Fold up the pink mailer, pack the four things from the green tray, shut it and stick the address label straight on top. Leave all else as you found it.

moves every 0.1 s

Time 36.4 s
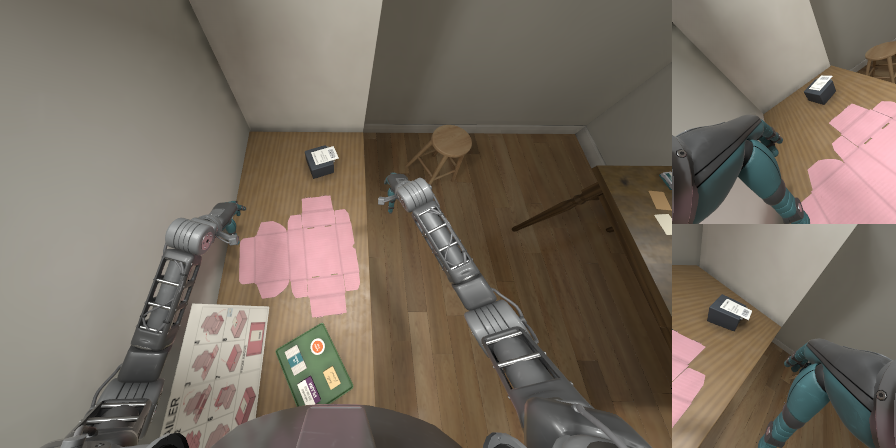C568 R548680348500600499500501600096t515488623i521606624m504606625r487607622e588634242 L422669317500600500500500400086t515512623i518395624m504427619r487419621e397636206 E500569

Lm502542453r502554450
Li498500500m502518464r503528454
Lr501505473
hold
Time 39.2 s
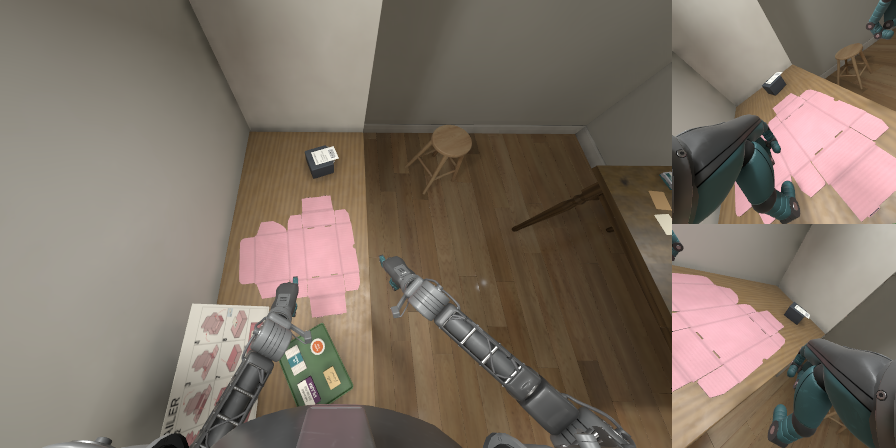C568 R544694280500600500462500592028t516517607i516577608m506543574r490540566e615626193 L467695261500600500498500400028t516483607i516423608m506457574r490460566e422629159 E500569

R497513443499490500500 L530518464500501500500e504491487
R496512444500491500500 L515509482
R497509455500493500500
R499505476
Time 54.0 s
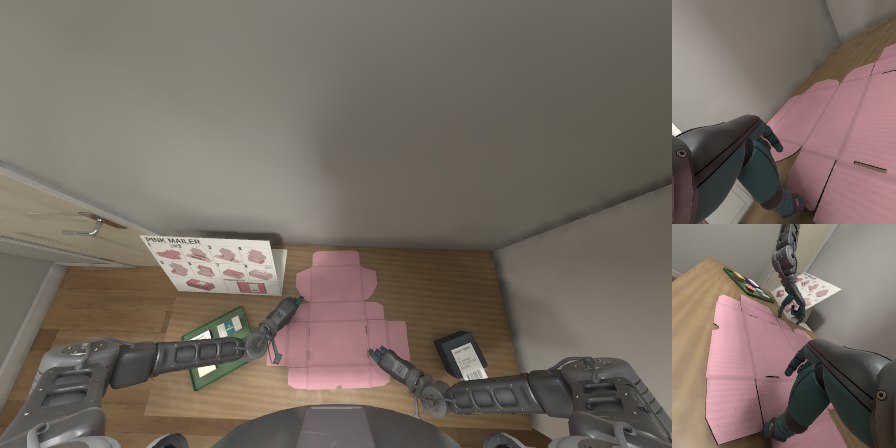C568 R540730212483598512420479557047t515504624i515587623m506543574r490540566e623618216 L461730254512598517443521420045t515495624i515413623m506457574r490460566e380620225 E500569

R496476507499500498500t500505499i500495498m500500499r500500499 L504480495500497500500t500490484i500504491
R486479521498500496500t501520493i500494505m500500497r500500498 L514481482499494501500t499498491i500501496
R475486534496499495500t500505491i500499496m500501500r500500499 L524488469499492501500t499501499i500501499e508511492
R471492539495499494500t501506484i501501493m500500501r500500501e491505524 L528494463499491501500t500496501i501506497m500500498r500500498
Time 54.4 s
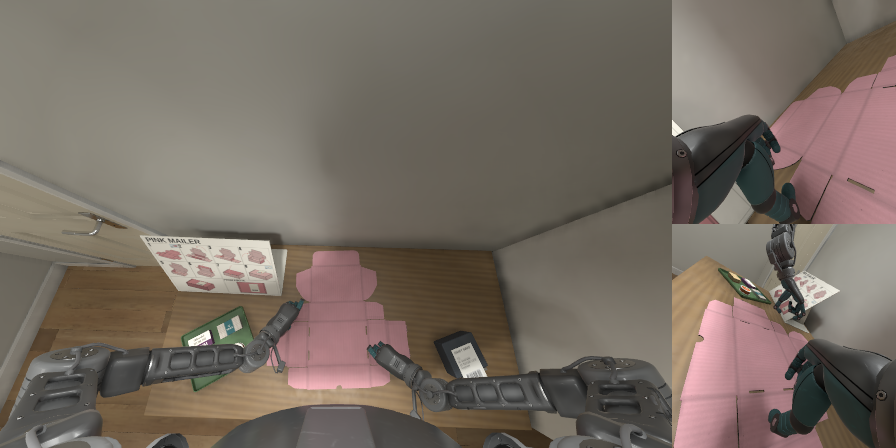C568 R536721218488599509419485557027t516517619i516575614m506544573r490540565e626614217 L465722248510598517449520417031t515486609i516422608m506457574r490460566e379619222 E500569

R467496544495499494500t500497490i500503493e484510533 L532499459499489500500t501497499i500501500m500500499r500500499
R466499544495499493500t500499493i500501498r500500501e478512539 L533501457498488500500t501493497i500505499m500500498r500500498
R466500545495499493500t499500501i500497499e473511543 L533503457498489500500t501501497i500498500m500500501r500500501
R469501543495499493500t500511499i501489497m500500497r500500497 L533503457499489501500t500502499
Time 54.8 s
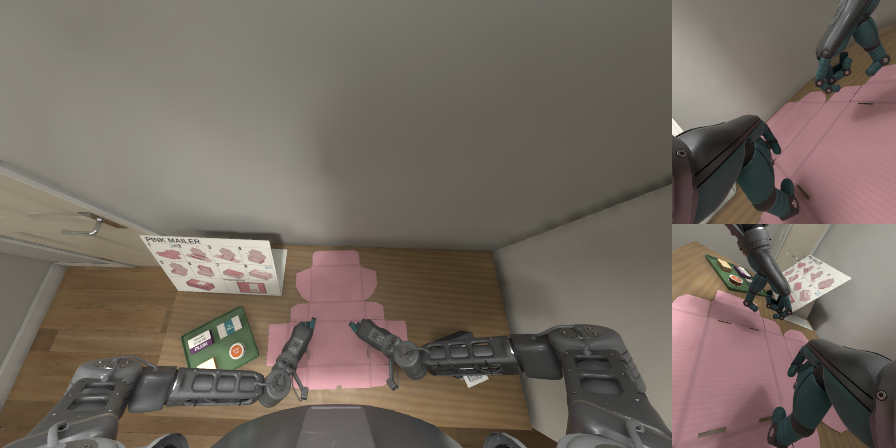C568 R523720236497600502418496557031t516515609i516577608m506544574r490540566e618619232 L478722231508598516462518409024t516480607i516426607m506457573r490460564e389629215 E500569

R480500527496499495500t500503499i500497499m500500499r500500499 L533503457499489501500
R492500510t501499497i500503500m500500501r500500501 L534503456499488501500r500500501
Rm500500502r500500502 L533503457498488500500
Rr500500501 L533503457498489500500e542516471
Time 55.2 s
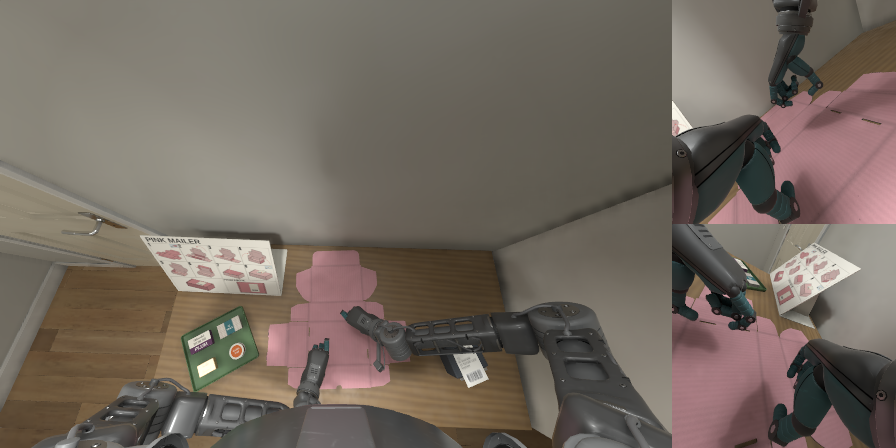C568 R519720242501600499417502556028t516517607i516576607m506544574r490540566e613619240 L491724214505599516477516404028t516483607i516423607m506457574r490460566e404638203 E500569

L532502458499489501500e544513471
L534502457499489501500e547510469
L534502456498488501500e548507467
L531503460498489500500
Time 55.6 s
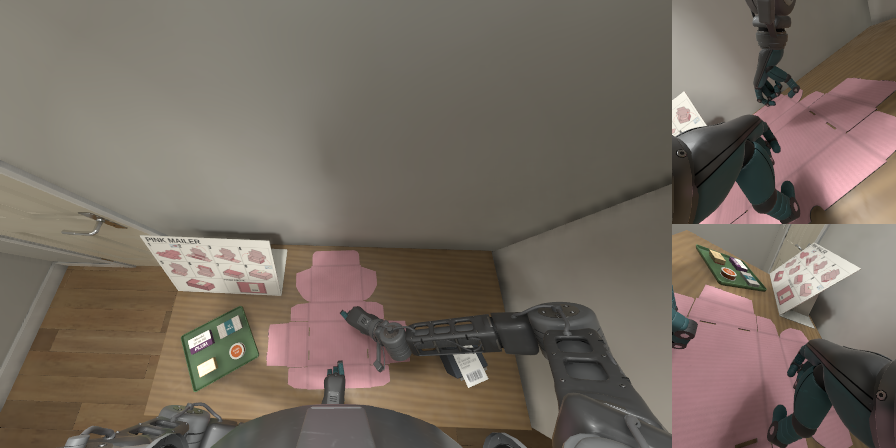C568 R518720242501600499417502556029t516516607i516577607m506544574r490540566e613620240 L504725197501599515492515401028t516483607i516423607m506457574r490460566e422643190 E500569

L520501475499493500500
L508500490
hold
hold
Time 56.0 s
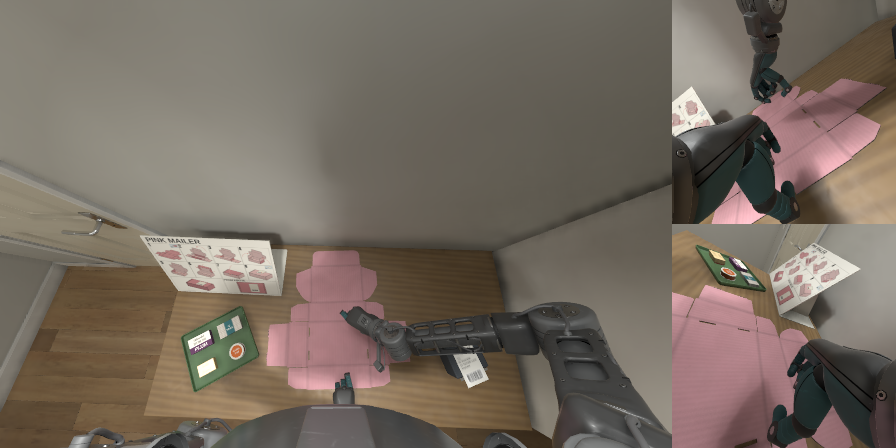C568 R518720243501600499417502556029t516516607i516577607m506544574r490540566e613619240 L509725190500599514498514401028t516483607i516423607m506457574r490460566e430643185 E500569

hold
R500505500t499494508i499510513 L503515502
R499509501t499490515i498514518 L505528504500501500500
R499512500t497489515 L505532504
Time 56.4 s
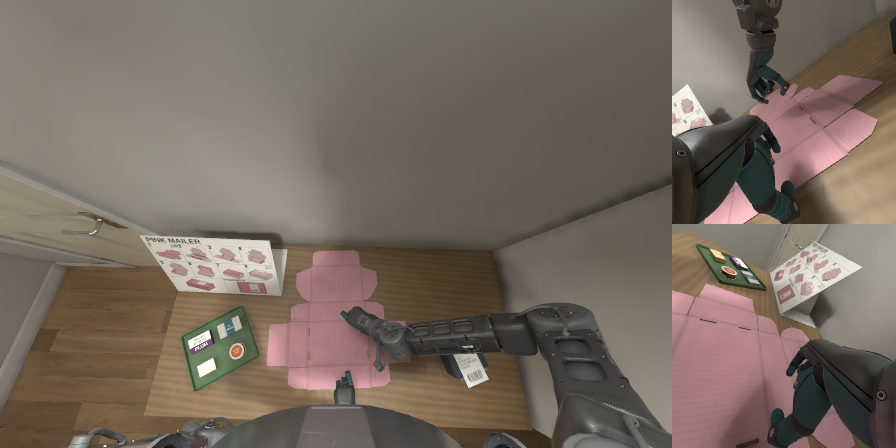C568 R518722242501600499417502556039t516511615i515587620m506544574r490540566e612620240 L510730191500599514498514401028t516483607i516423607m506457574r490460566e433643185 E500569

R499511501t500493509 L502524502
R499512500500501500500t503497503 L500514500
R499512501t502500501
R499511500t500499501
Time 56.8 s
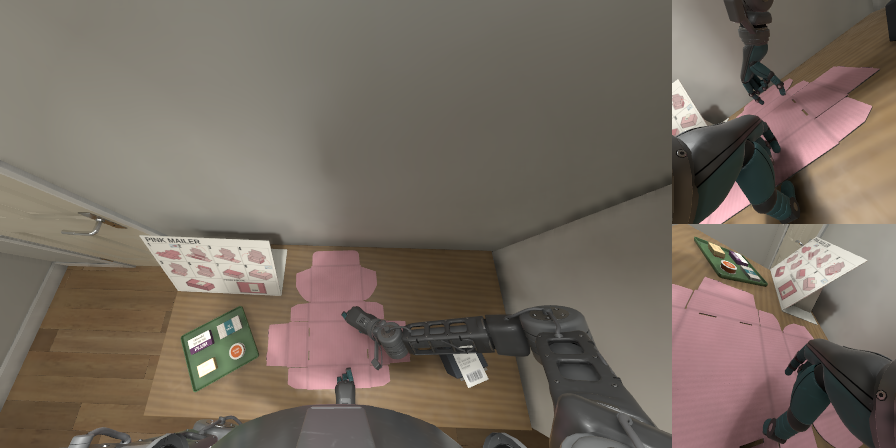C568 R518727243501600499418502557048t517504624i514591625m506544574r490540566e610623238 L510737191500599514497514401028t516483607i516423607m506457574r490460566e437643186 E500569

R499510501i501500500
R500507500t499499500 L500500500
hold
hold
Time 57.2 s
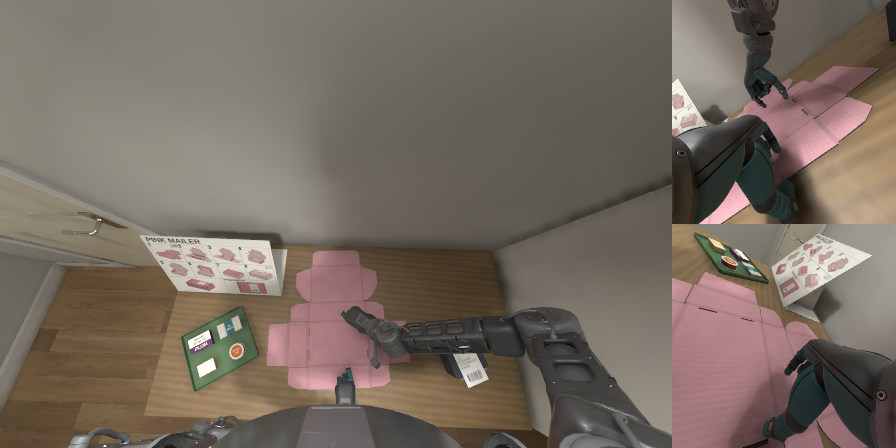C568 R518730243501600499418502557049t516503624i515591625m506544574r490540566e609624238 L510737191500599514497514401028t516483607i516423607m506457574r490460566e437643186 E500569

hold
R500504500
R500511500
R500515500
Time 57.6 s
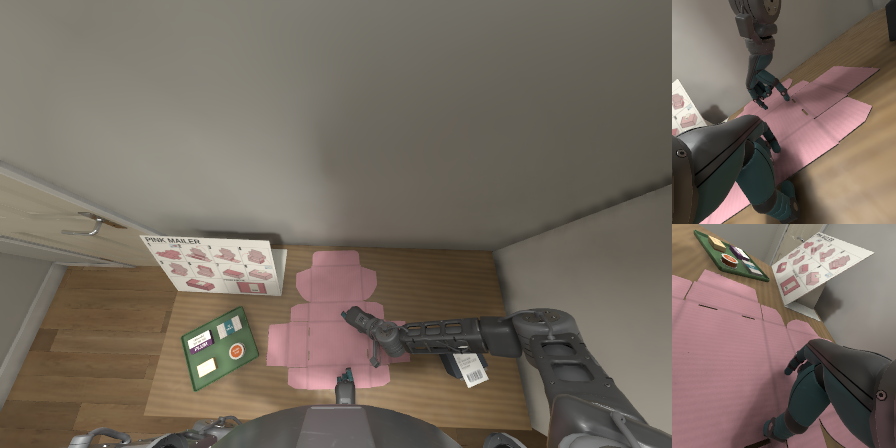C568 R518732243501600499418502557049t516503624i515591625m506544574r490540566e608625237 L510737191500599514497514401028t516483607i516423607m506457574r490460566e437643186 E500569

R500513500
R502512499
R502513499t499500500
R503513499i500503501
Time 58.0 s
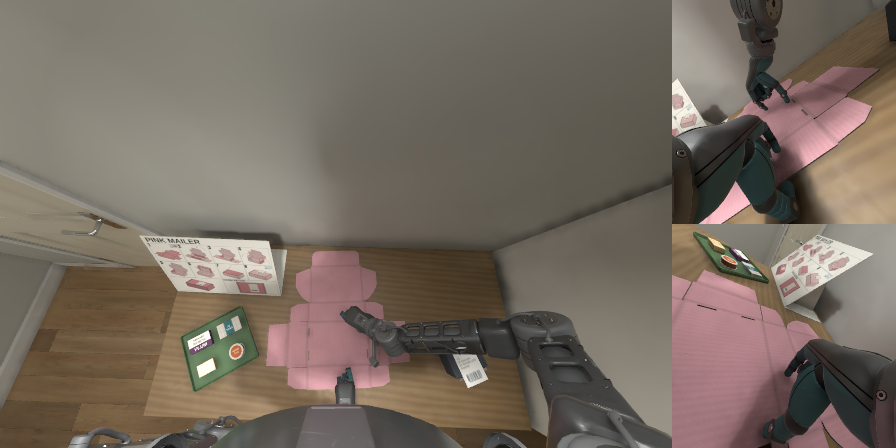C568 R517733243499600499418500557049t515501624i514587625m506544574r490540566e607626236 L511737191500599514497514401028t516483607i516423607m506457574r490460566e437643186 E500569

Ri501505501
Ri501506501
Ri501507501
R504514499t499502501i501508500
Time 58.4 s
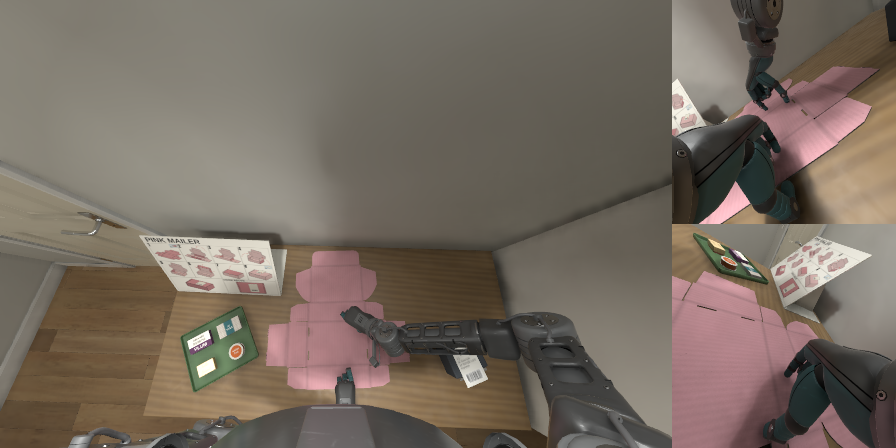C568 R517732243499600500418499557049t515502624i514587626m506544574r490540566e608626235 L511737191500599514497514401028t516483607i516423607m506457574r490460566e437643186 E500569

hold
R503515499t500502501i502509499 L499501500
Ri502510499 L500503500
Rt500503500 L500503504
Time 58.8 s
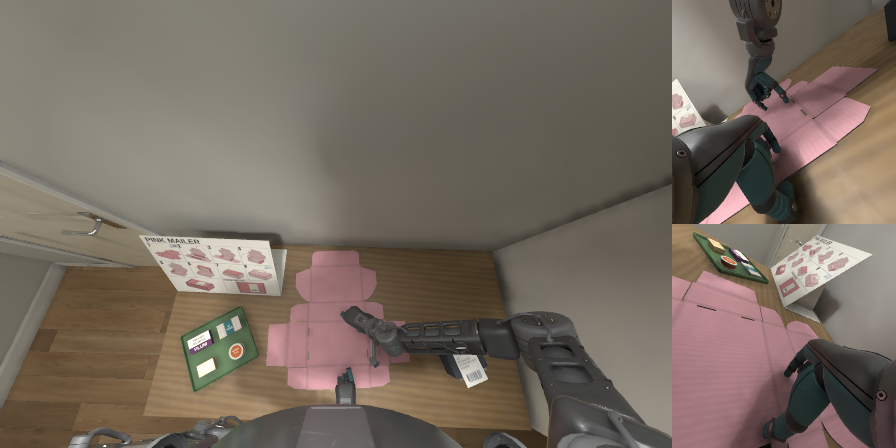C568 R517732243499600500418499557048t515502625i515587626m506544574r490540566e607626236 L511737191501599514497514401028t514483607i516423607m506457574r490460566e438643186 E500569

Ri502511499 L499503510
Ri502512499 L498501514
R503514499 L497500515
Ri502512499 L497501510
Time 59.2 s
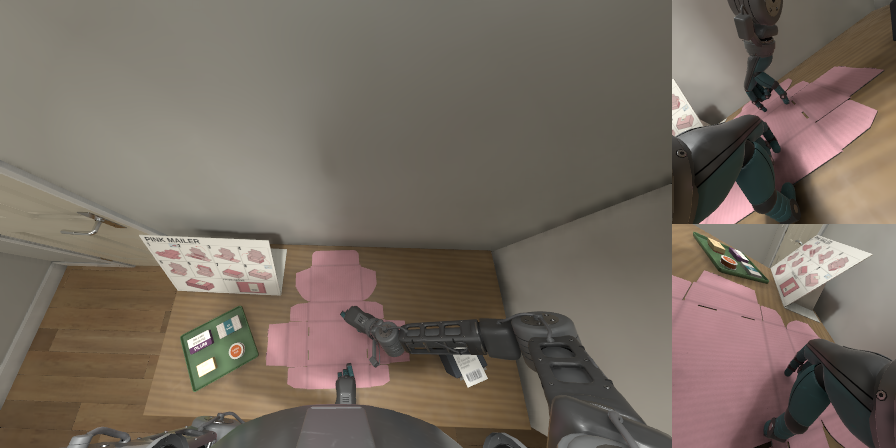C568 R517732243499600499418500557048t515504624i515589626m506544574r490540566e608626236 L511737194501599512497512401031t516486608i516423607m506457574r490460566e436644187 E500569

Ri503512499 Lt501498499
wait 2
L498499505t501496498
Rt499500501i503512499 L498497507
Ri503512498 L498496508t501495498
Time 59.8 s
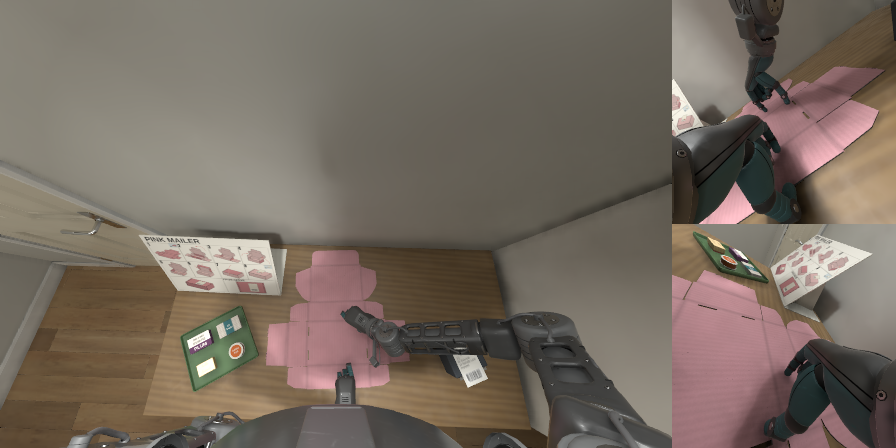C568 R517732243499600499418500557047t515505624i515590626m506544574r490540566e608626236 L511736194500599513497513401031t517486608i516423607m506457574r490460566e436644187 E500569

Rt499499500 L498494509t500495498
Rt502503500i499500500 L500490509
Rt502513500i499484502m500500498r500500498 L502486509t499494497
R505514500t503521500i500474503m500500497r500500497 L501484511t499494496
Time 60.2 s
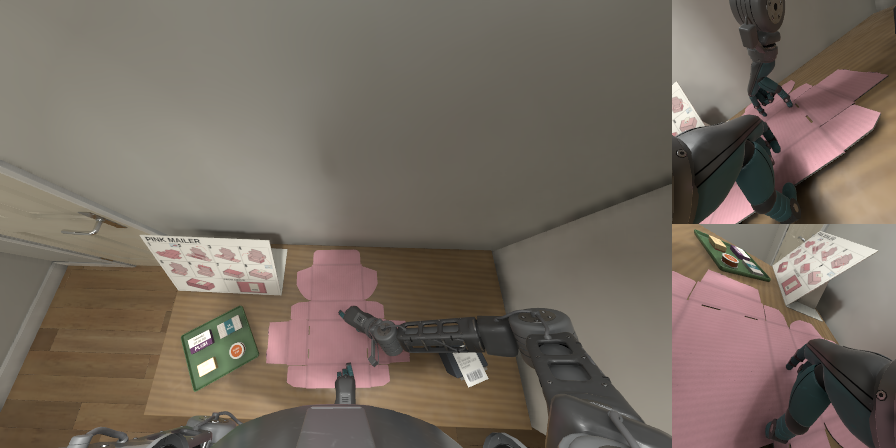C568 R516733243501600498417502556055t513503624i516601624m506544574r490540566e607626237 L511733195500599513497513401030t516486608i516423607m506457574r490460566e433644187 E500569

Rt503523500i500472502m500500497r500500497 L500482513
Rt503523500m500500497r500500497 L500480517t499494496
Rm500500497r500500497 L500480522t499494496
Rt503522499m500500497r500500497 L499482519t500501500
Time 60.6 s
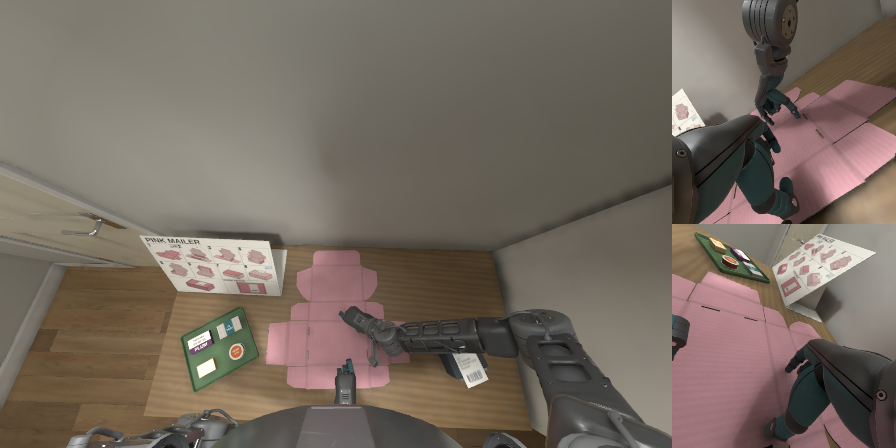C568 R516733243500600498417501556052t513503624i515595625m506544570r490540562e607626237 L511726201500599514497514401024t516479605i516423607m506457574r490460566e429644189 E500569

Rt503520499i501479501m500500497r500500497 L499484518t500504502
Ri501481501m500500497r500501497 L499488522t500505502e492502512
Rt503517500i501482501m500500497r500501497 L499492524e494502514
Rt502515500i500483501m500500497 L499497526
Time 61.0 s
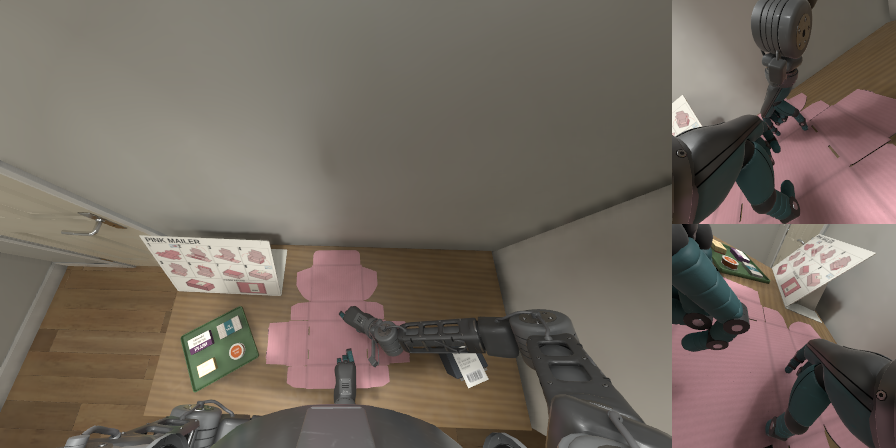C568 R516732243500600498417501556049t514505624i516595625m506544566r490541558e607626237 L511720209500599514497514401028t516483607i516423607m506457574r490460566e425644193 E500569

Rm500500497r500501498 L500501526
Rt502514500i500484501m500501498 L500506525
Ri500485501r500501499 L499509522
Rt502513500m500501499r500501499 L499514516
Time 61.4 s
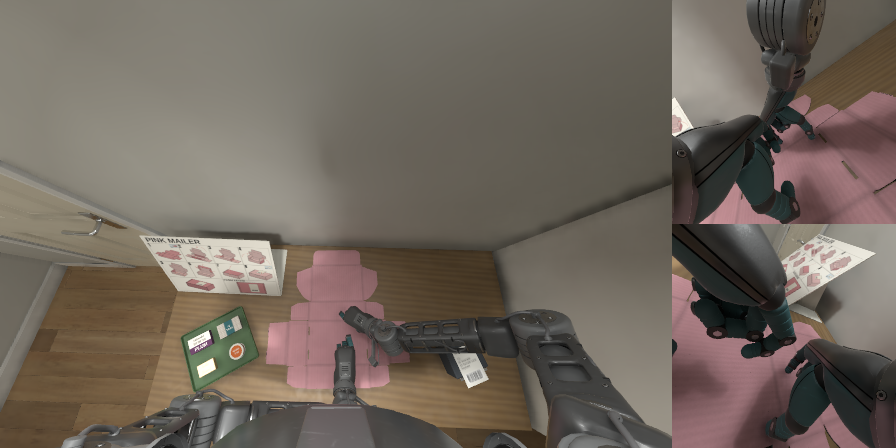C568 R516733243500600499417501556050t513505624i515595625m506545563r490542556e607626237 L511722219500599514497514401028t516483607i516423607m506457574r490460566e425645197 E500569

Ri500486501 L500516510
L501512503
Rt502512500 L500504499
L500494487
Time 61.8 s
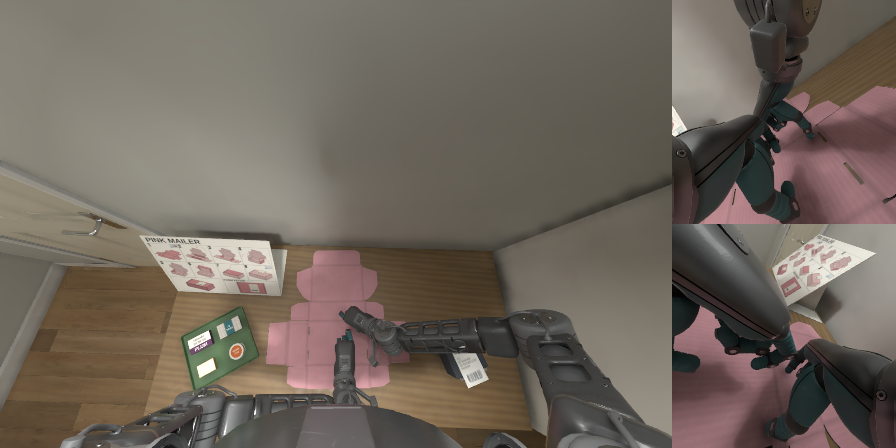C568 R516733243500600498417501556050t513505624i515595625m506545563r490543555e607626237 L511727222500599514497514401028t516483607i516423607m506457574r490460566e426645198 E500569

Rt502511501i500487502 L500488475e498499491
L500489465e500498487
L500492464e502498485
Rt503515500i501484501 L500489463e501497483
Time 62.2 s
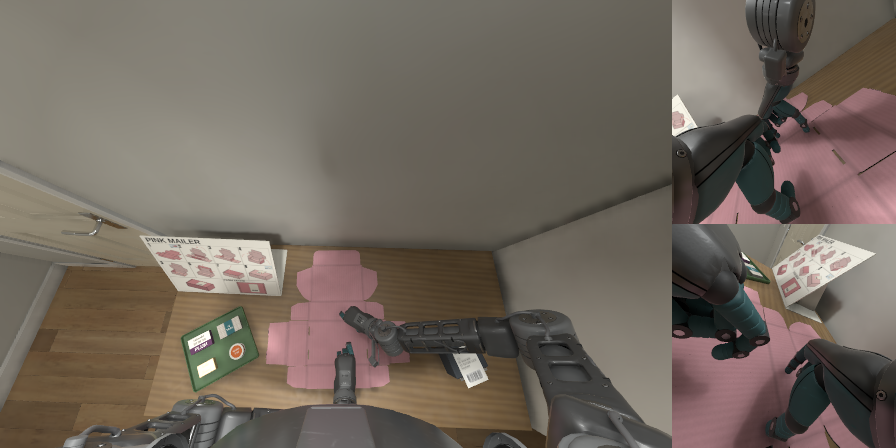C568 R516732243500600499417500556050t513505624i515594626m506545563r490543555e607626236 L511723211501599514497514401028t516483607i516423607m506457574r490460566e426644194 E500569

Rt503521499i501478500 L501484466
Rt503523499i501476500 L500487478
L500494490
Rt502521499i501478500 L499499499
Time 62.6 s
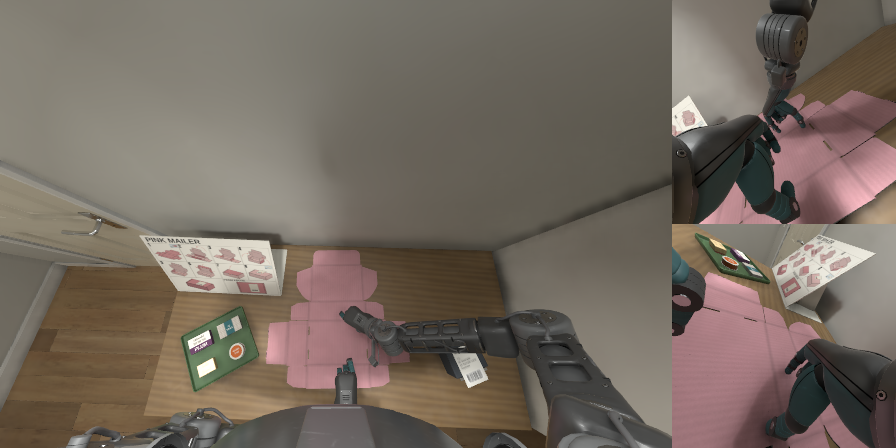C568 R516732243500600499417500556048t513506624i515593626m506545563r490543555e607626237 L511718201501599514497514401028t516483607i516423607m506457574r490460566e426643189 E500569

Rt502518499i501481500
Rt502516500i501483501
Rt502512500i501486501 L500504493
Rt502510500i501489501 L499510481
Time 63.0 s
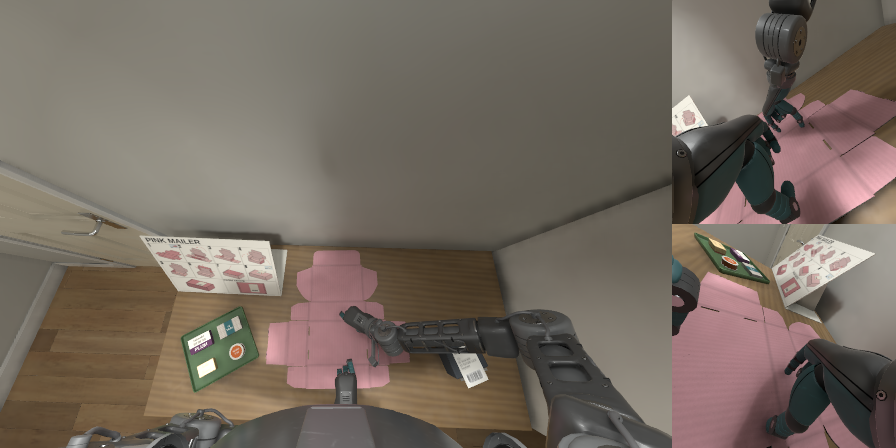C568 R516732243500600499417500556046t514507624i515592626m506545563r490543555e607626236 L511718201500599514497514401028t516483607i516423607m506457574r490460566e426643189 E500569

Rt501508500i500490501 L498517474500501500500
Ri500491501 L498522476
Rt501507501 L499527484
L500531491
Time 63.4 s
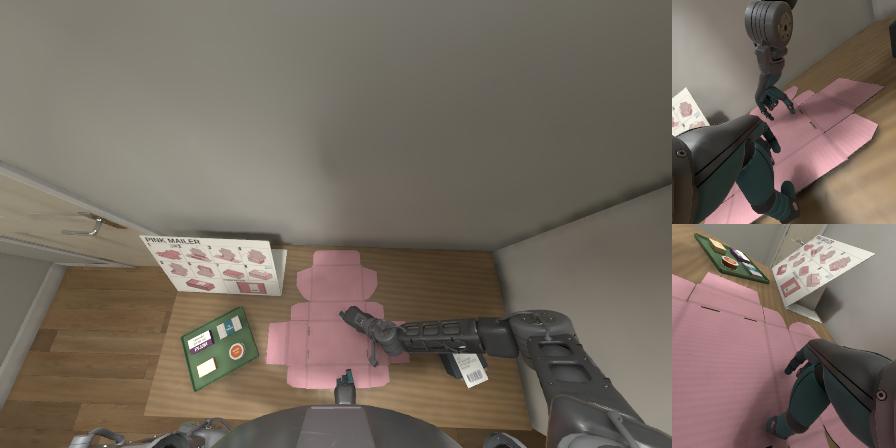C568 R516732243500600499417500556046t513508624i515592626m506545563r490543555e607626236 L510728192500599514496514401028t516483607i516423607m506457574r490460566e430643185 E500569

L500529497
L500522499
L500512499
Rt502508500i501490501 L499505500
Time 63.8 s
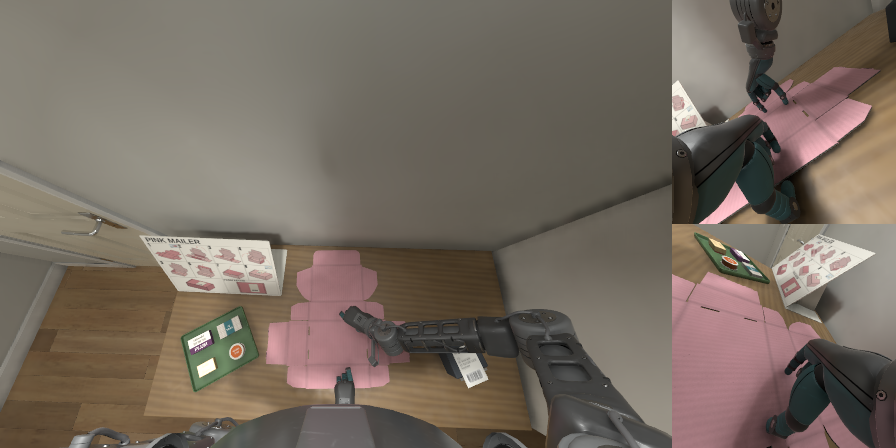C568 R516732243500600499417501556046t514507625i515592626m506545563r490543555e607626237 L510736192500599514496514401028t516483607i516423607m506457574r490460566e436643185 E500569

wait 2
L500500499
hold
L500502498
L500504498
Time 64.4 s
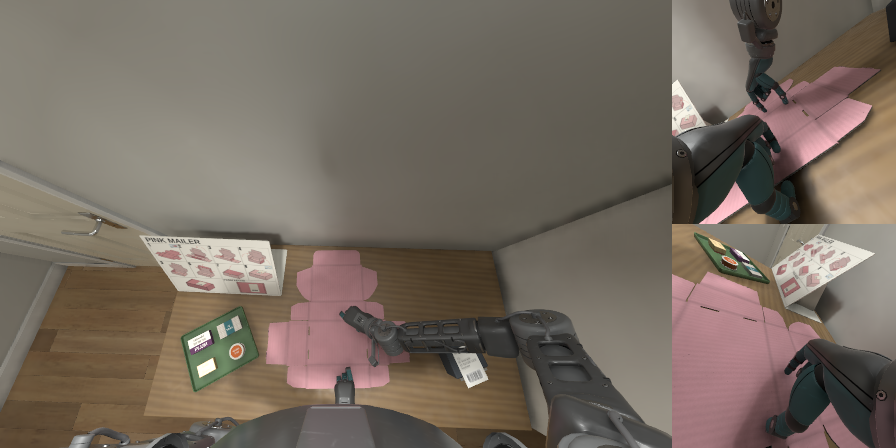C568 R516732243500600499417500556046t514507624i515592626m506545563r490543555e607626236 L510736192500599514496514401028t516483607i516423607m506457574r490460566e436643185 E500569

L500504503
L500503508
L499503513
L498502514t501500500
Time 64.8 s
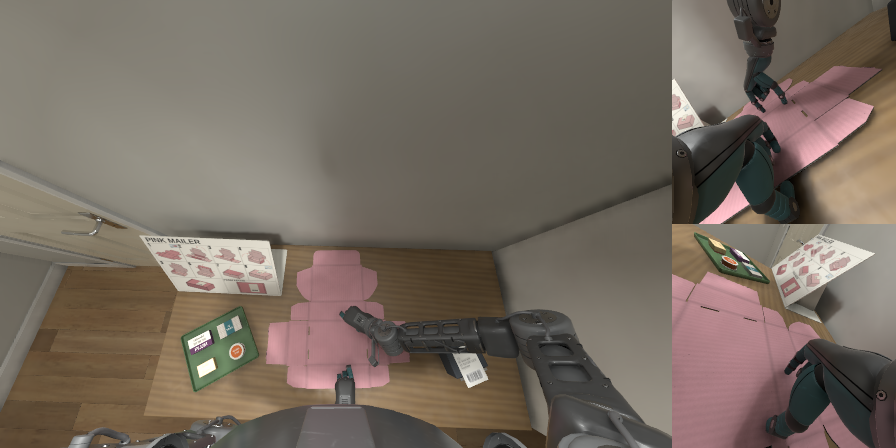C568 R516732243500600499417500556046t514508624i515592626m506545563r490543555e607626236 L511737194501599513496513401028t515483607i516423607m506457574r490460566e436643186 E500569

hold
L498502508
Rt502509500i501488501
hold
L498502506t500497499
L499500503500500500500
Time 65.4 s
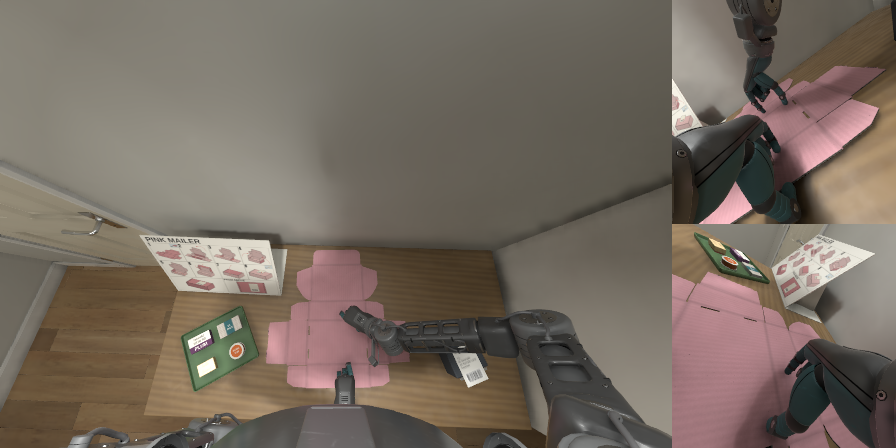C568 R516732243500600499417500556046t514508624i515592626m506545563r490543555e607626237 L510737195501599513496513401030t516485607i516423607m506457574r490460566e435643187 E500569

L499499505501500500500
L499498507t499497499
L499498508t499497499
L499498508
